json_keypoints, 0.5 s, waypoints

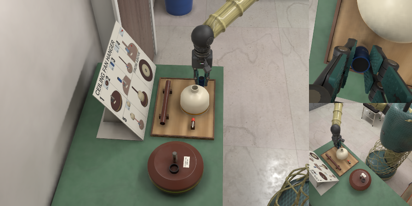R 700 0 64, 0 0 -100, 87 50 0, 24. Camera 176 955 1181, 42 -50 -76, -82 -57 -8
{"arm": {"points": [700.3, 0.2, 183.9, 681.5, -11.1, 63.9, 719.3, 10.6, 63.8]}}

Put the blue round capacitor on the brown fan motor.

{"arm": {"points": [685.8, 45.2, 287.9, 677.0, 39.9, 167.9, 694.6, 49.8, 167.9]}}
